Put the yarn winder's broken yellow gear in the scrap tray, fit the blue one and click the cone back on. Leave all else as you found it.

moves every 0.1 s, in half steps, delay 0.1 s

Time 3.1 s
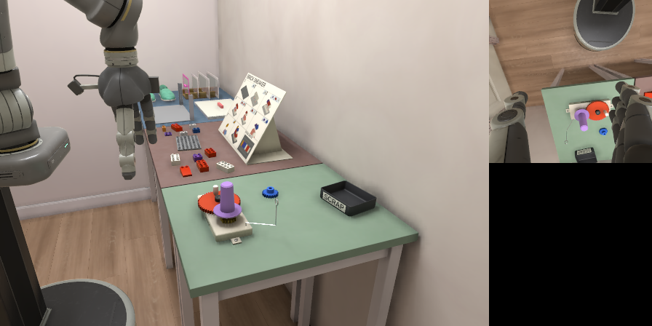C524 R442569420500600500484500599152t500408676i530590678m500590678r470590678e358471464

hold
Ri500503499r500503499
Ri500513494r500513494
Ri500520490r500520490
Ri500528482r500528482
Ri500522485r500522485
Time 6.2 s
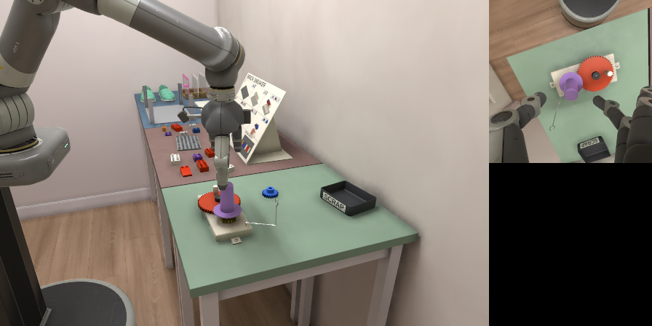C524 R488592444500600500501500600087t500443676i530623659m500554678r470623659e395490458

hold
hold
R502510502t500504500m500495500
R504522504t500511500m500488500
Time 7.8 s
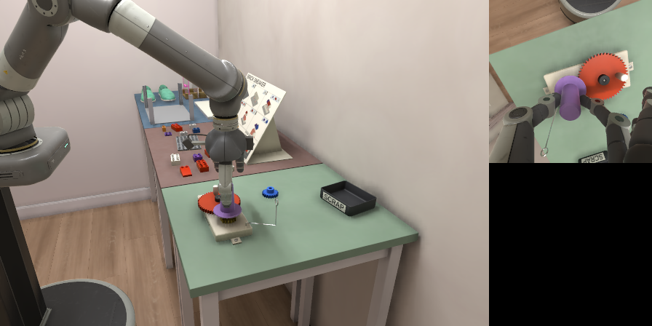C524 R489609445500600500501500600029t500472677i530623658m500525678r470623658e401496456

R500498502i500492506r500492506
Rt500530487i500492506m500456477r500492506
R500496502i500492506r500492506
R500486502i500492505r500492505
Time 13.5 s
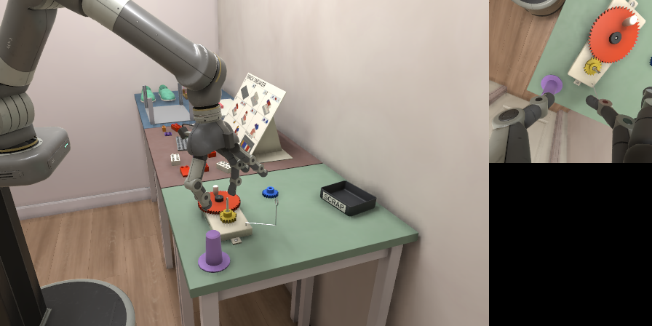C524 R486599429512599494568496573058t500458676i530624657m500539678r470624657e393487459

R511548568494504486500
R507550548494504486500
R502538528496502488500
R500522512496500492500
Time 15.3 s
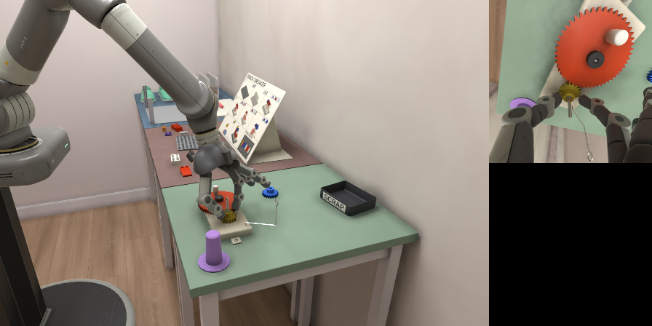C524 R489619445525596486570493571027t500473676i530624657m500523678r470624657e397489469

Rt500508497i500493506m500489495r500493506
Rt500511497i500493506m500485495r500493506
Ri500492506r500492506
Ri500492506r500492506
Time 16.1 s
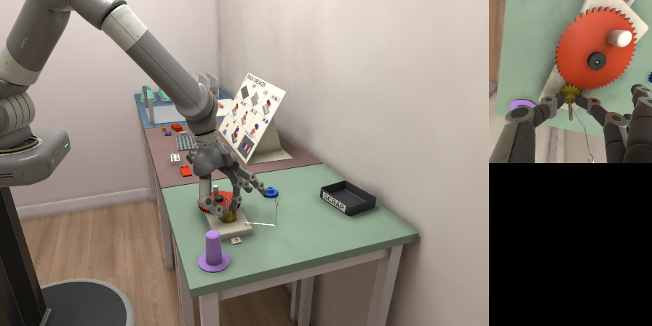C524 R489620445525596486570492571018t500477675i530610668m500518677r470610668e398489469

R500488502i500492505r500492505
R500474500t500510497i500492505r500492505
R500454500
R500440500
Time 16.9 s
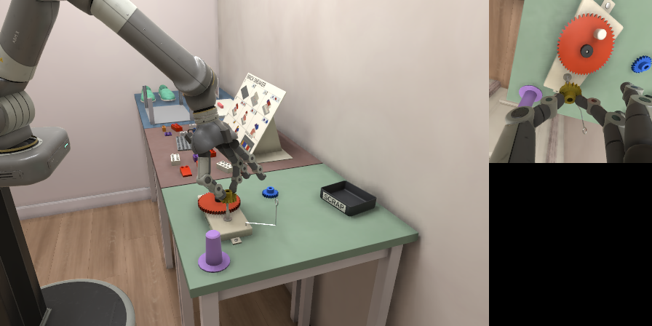C524 R489604445525596486570492571018t500477675i530598676m500518677r470598676e390484470

R556470523500474502500i500498500r500498500
R576472533500466500500
R587476539500462500500i500496501r500496501
R589480541500462500500
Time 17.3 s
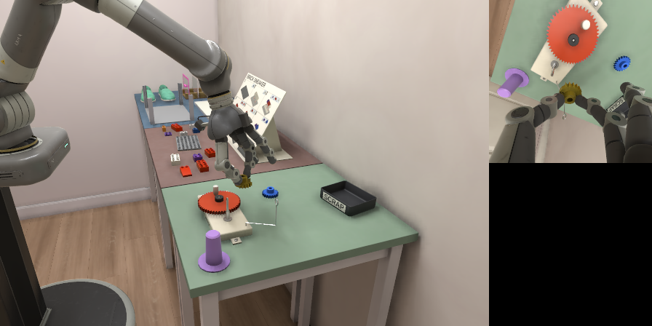C524 R501596451527596491555493583018t500477675i530597675m500518677r470597675e394487468

R591486541500462498500
R591488541500462498500
R591490541500464498500
R589494541500464498500
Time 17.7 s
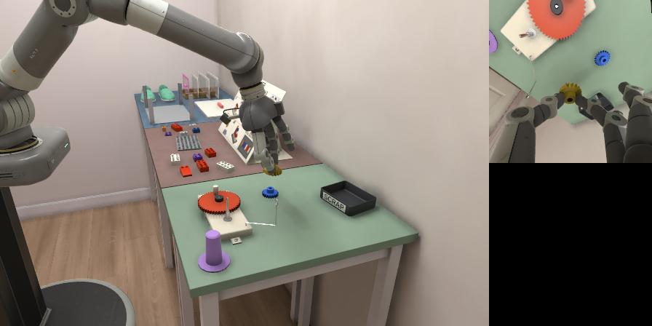C524 R521592460528596499528493596018t500477675i530594676m500518677r470594676e407498465

R578500535500464498500
R568502531502466498500
R548506519502472498500
R530512512500478498500
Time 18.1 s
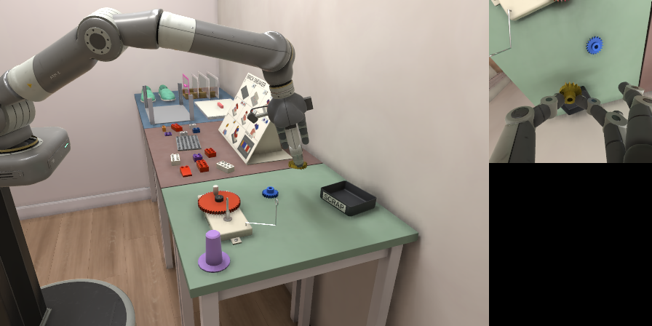C524 R538592468527596507502493600018t500477675i530594676m500518677r470594676e421518466

R514508506500486498500
hold
R502498498500500498500
hold
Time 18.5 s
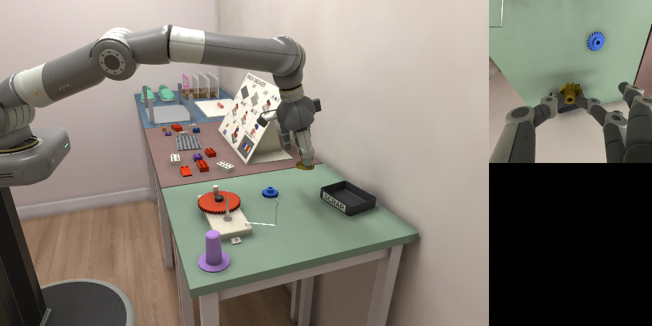C524 R542594470526596510490492599018t500477675i530594676m500518677r470594676e425526467

hold
B506500500
B519500500
B534500500
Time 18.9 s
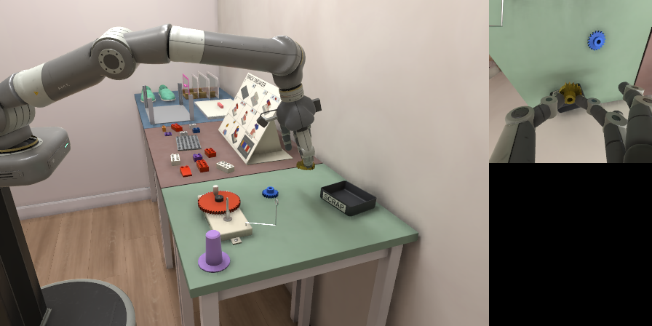C524 R542594470527596510491492599018t500477675i530594676m500518677r470594676e425526467

B546500500
B552500500
B553500500
B547500500
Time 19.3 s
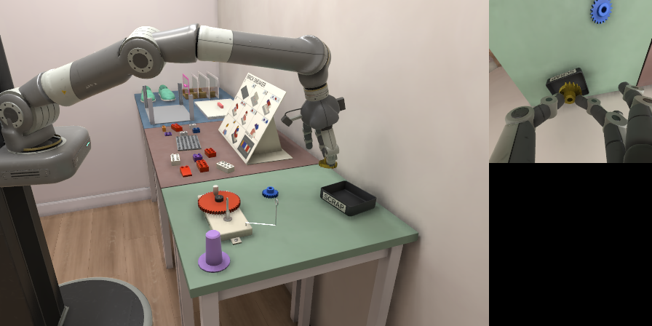C524 R561594473527596510491492599018t500477675i530594676m500518677r470594676e444526470

B535500500
R496496500 B520500500
hold
hold
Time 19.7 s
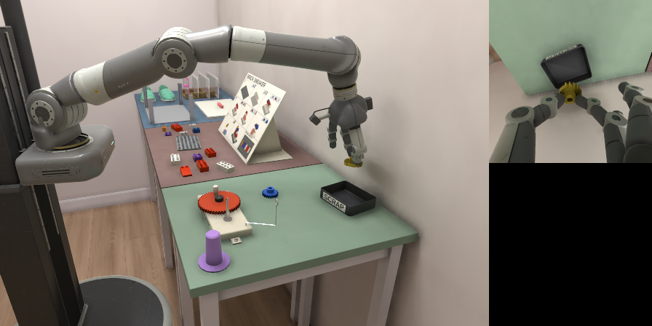C524 R577594476526596510491492599018t500477675i530594676m500518677r470594676e460526473

hold
hold
hold
hold
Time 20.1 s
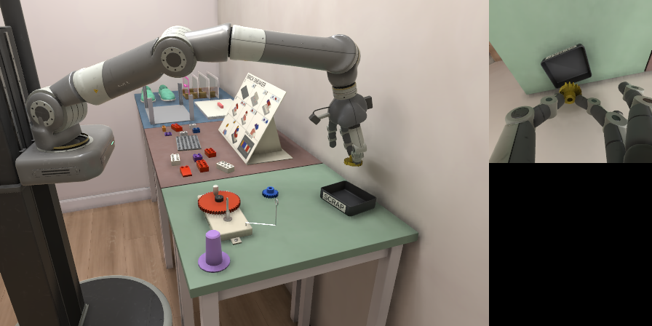C524 R577594476527596510491492599018t500477675i530594676m500518677r470594676e459525472

R504512500
R508528502
R508552502
R504570500
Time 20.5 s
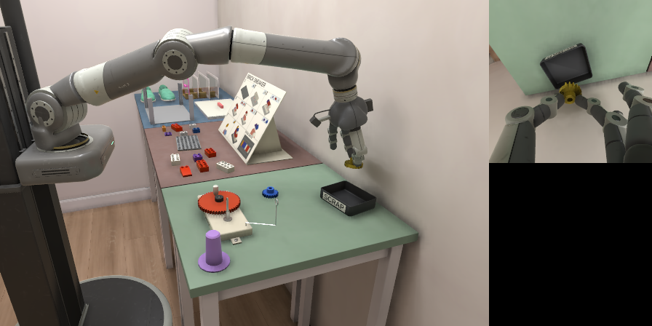C524 R577597476527596510491492599018t500477675i530594676m500518677r470594676e460528473

R502584498
R500586500
R500578502
R500562500
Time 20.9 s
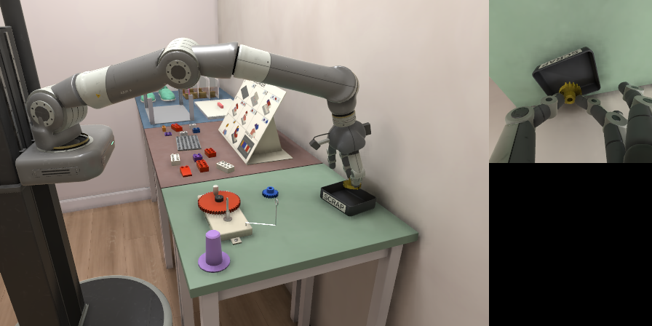C524 R578614476526596510491492599018t500477675i530594676m500518677r470594676e462533471

R500542500
R500524500
R500510500
R498504500
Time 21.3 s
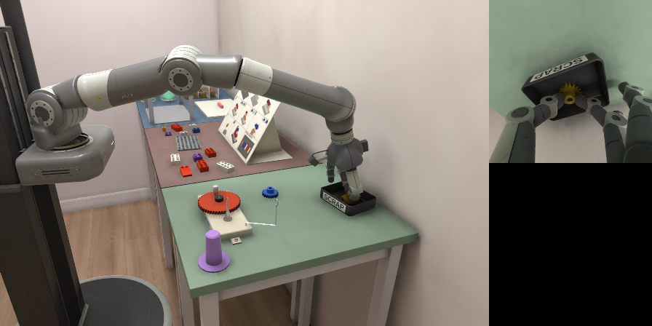C524 R578624476527596510491492599018t500477675i530594676m500518677r470594676e463537471

hold
R500500500
hold
hold
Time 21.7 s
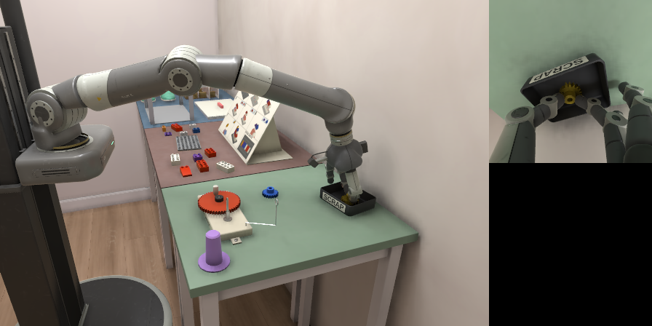C524 R578625476527596510491492599018t500477675i530594676m500518677r470594676e463537471

R500502500t500507498m500490497
Rt500502499m500497499
Rt500499500m500501500
R500500502t500498500m500502500
R500496502t500496500m500503500
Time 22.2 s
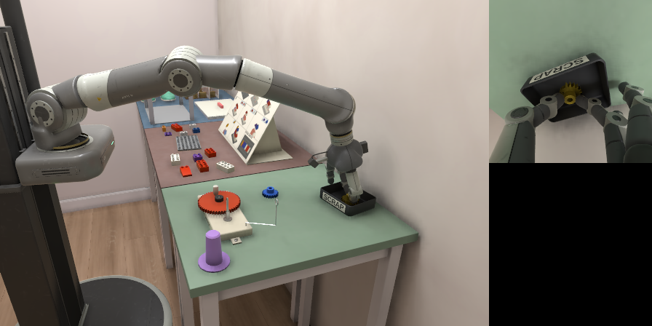C524 R578625476527596510491492599020t500476675i530594676m500520677r470594676e463537471

R500490500t500495500m500504500
R500484500t500487500i500514493m500513500r500514493
R498478500t500485500i500520489m500517500r500520489
R500468500
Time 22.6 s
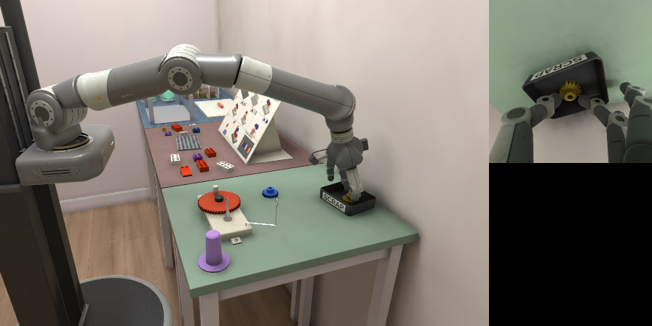C524 R578623476527596510491492599036t500469676i530601673m500528678r470601673e463536471

R498460500i500518488r500518488
R492464502500508502500
R482474504502516504500i500509493r500509493
R470484506504524504500
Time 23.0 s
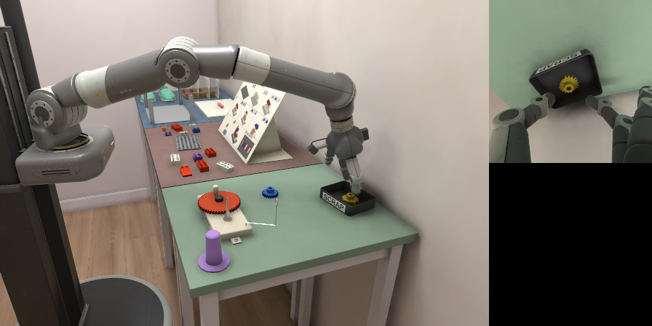C524 R577615476526596509495492600056t500459676i530622659m500539678r470622659e462532471

R458486507504530506500i500502498r500502498
R446488511504532508500
R440494515504534508500
R438498515504534508500i500503497r500503497
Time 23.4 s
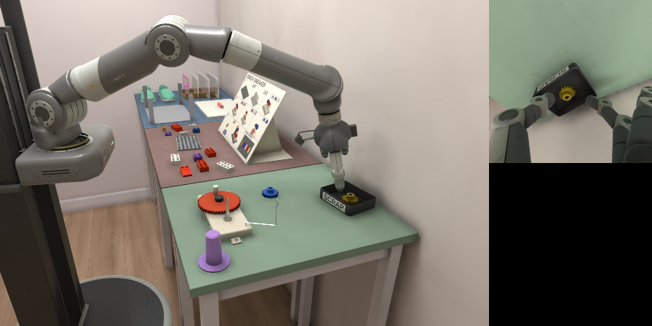C524 R567613478524597506518489598057t500459676i530623659m500539678r470622659e456519472

R436498513504534508500
R436498513504534508500
R438500515504532508500
R438502515504532508500
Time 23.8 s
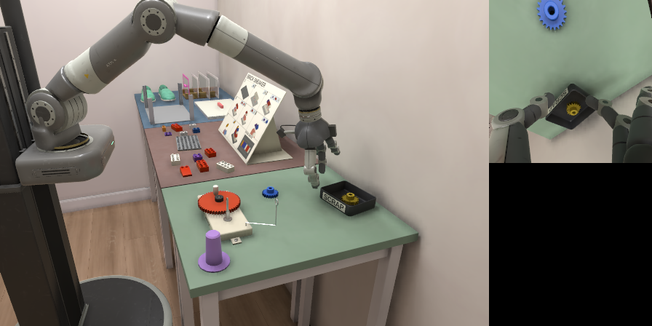C524 R553612481521598504544487589057t500459676i530622659m500539678r470622659e449506476

R438504513504534508500
R438506513504534508500
R438506515504532508500
R438508513504532508500
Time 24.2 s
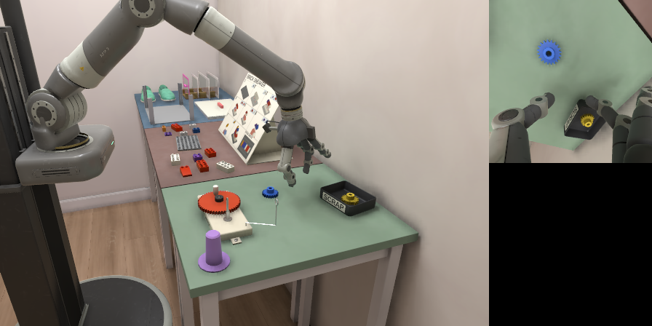C524 R539614484517599502566487574057t500459676i530622659m500539678r470622659e442498480

R440510513504532508500
R444512511504534508500
R450512513504534508500
R460514509504532508500
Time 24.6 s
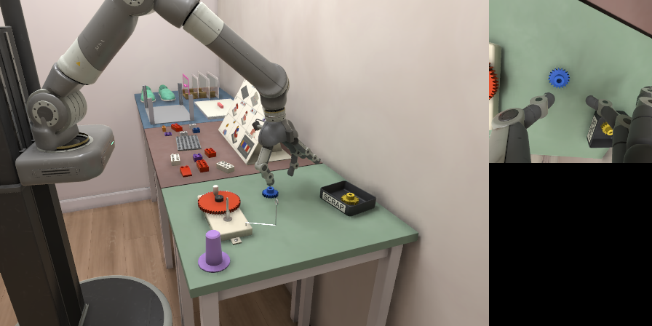C524 R526616487512599502583489555057t500459676i530622659m500539678r470622659e436492483

R470514506504532508500
R482512502504526506500
R492508502502518504500
R498504502
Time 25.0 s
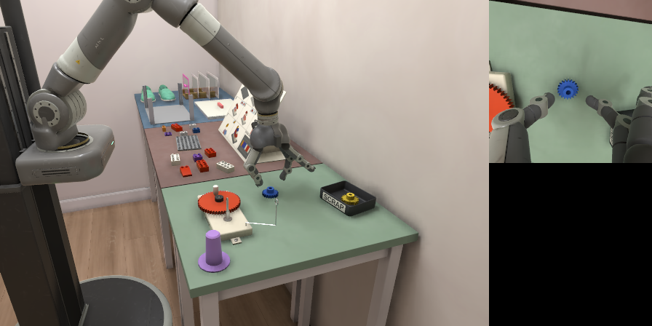C524 R520619488508600503593492535057t500459676i530622659m500539678r470622659e435491486

R500502502500502500500
hold
R500500498
hold
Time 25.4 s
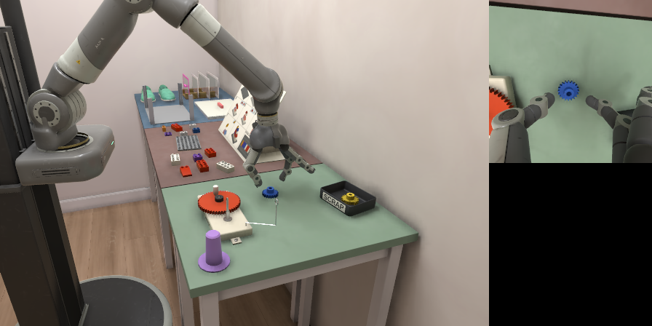C524 R520619488508600502594492533057t500459676i530622659m500539678r470622659e435491486

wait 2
R500508500t500508500i500502498m500492500r500502498
R500518498t500512500m500489500
R502528498m500489500
R502530498t500512500m500489500r500503497
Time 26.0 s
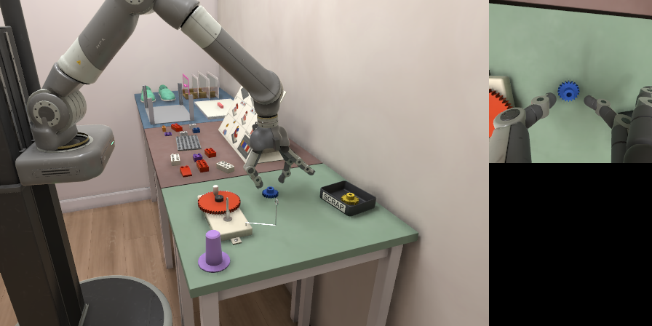C524 R520621488508600502594492533046t500464676i530622660m500533678r470622660e436492486

R500522500t500511500m500489500
R500512500t500508500m500493500
Rt500503499i500502498m500496499r500503498
Rt500502500i500503497m500498500r500504497
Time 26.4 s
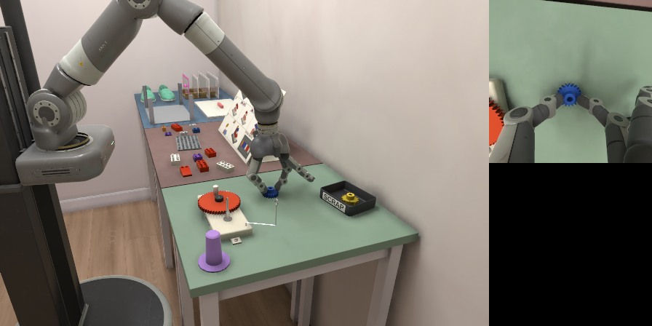C524 R520626488508600502594492533022t500476676i530621660m500521678r470621660e439494486

Rt500502499m500496499r500503497
Rt500506498i500500499m500490497r500498502
Rt500510497i500496503m500485495r500493506
Ri500493505r500491507
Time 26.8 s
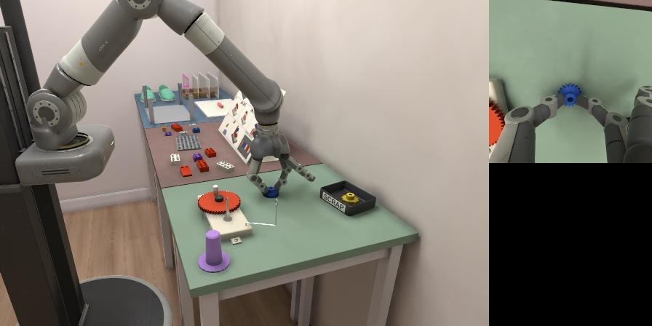C524 R520626488508600502594492533019t500477675i530620661m500520677r470622659e439494486

Rt500510497i500494504m500486495r500490507
Ri500497502r500492506
R500498500i500499500r500492505
R498488500r500492505
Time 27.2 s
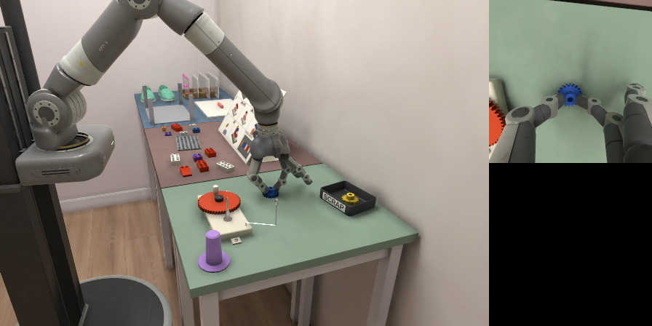C524 R520626488508600502594492533017t500478675i530607671m500519677r470612667e439494486

R498476498
R490466488500496500500i500504497r500493504
R480458472500494502500
R465454452502490502500
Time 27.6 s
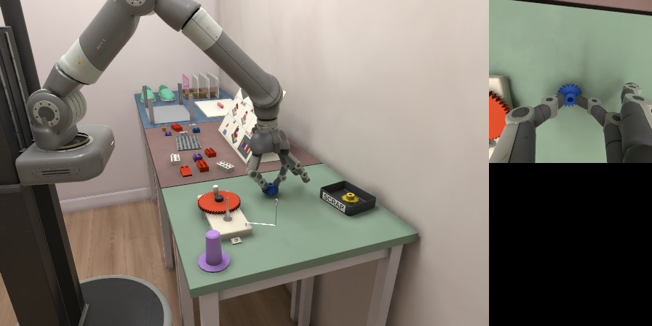C524 R520621487508600502594492534017t500478675i530602674m500519677r470604672e436492485

R455452439502486500500r500497501
R449456433500486500500
R449460429500486500500r500497501
R449462427500484502500r500496502
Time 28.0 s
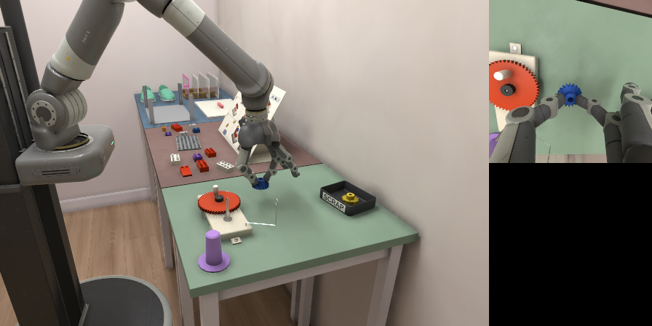C524 R510611474508600504590491542017t500478675i530602674m500519677r470599675e426484479

R447464427500484502500
R445468427500486502500
R447472429498486502500
R451478433498486502500
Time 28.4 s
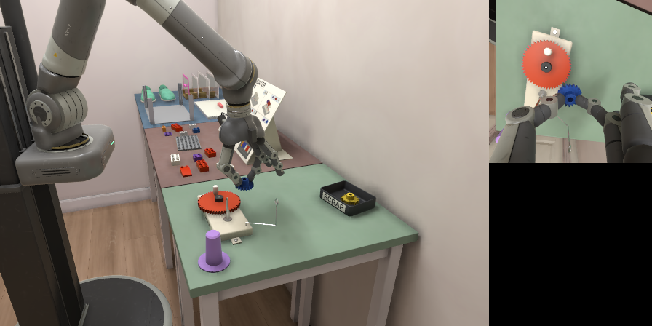C524 R499603458507600505584491553017t500478675i530602674m500519677r470595676e415478473

R459486443500486500500
R471496462500490502500
R488504482500492502500
R496506492
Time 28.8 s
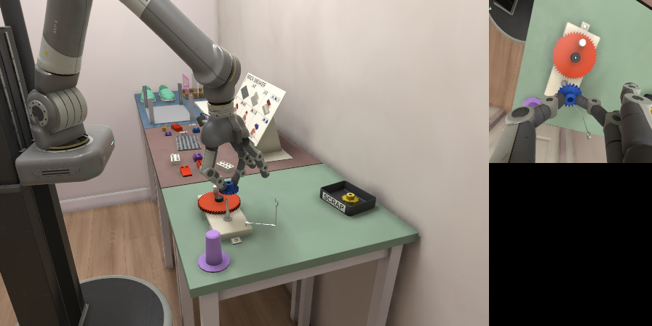C524 R489600446507600505579492561017t500478675i530602674m500519677r470595677e408475470

R498504496
R496502496
hold
hold
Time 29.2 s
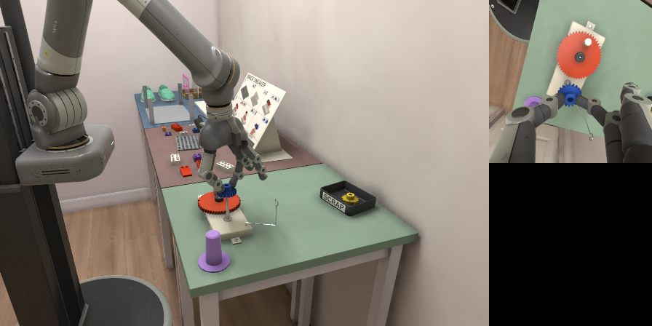C524 R489601445506600505578492563017t500478675i530602674m500519677r470595677e409476470

hold
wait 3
R500504498500494500500
R502510498500490500500
R502518498
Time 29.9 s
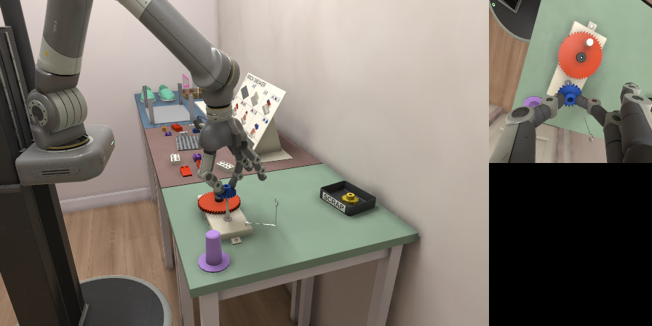C524 R489602444506600505576492565017t500478675i530602674m500519677r470595677e409476469

R500524500
R500532500
R500538500
R500538500
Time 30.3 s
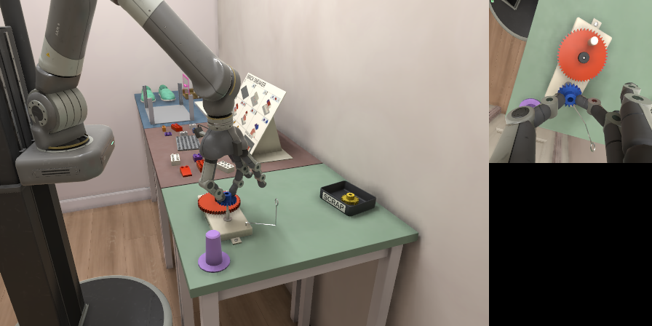C524 R489608444506600505575492566017t500478675i530602674m500519677r470595677e412477468

R498536500
R498532500
R500528500
R500524500
